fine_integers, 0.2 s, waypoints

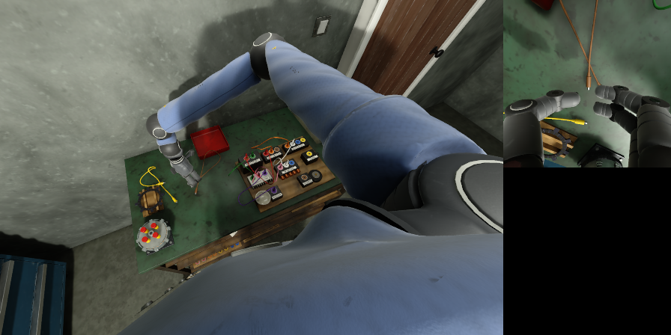R 664 73 891, -1 0 -100, -87 -50 1, 22, tips 0 -23 159, 15 21 160, -15 21 160. Base. Head -24 58. Camera 122 -31 1743, 48 -21 -85, -40 -92 0
66447,7274,89120,27164,-15690,-133,2181,0,-2297,15889,1517,2140,16017,-1517,2128,16007,0,0,0,-4113,10124

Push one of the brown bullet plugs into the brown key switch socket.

67839,5100,84266,26706,-14886,-780,2163,0,-2264,15863,1517,2114,16036,-1517,2086,15973,2,3,-1,-4169,10124
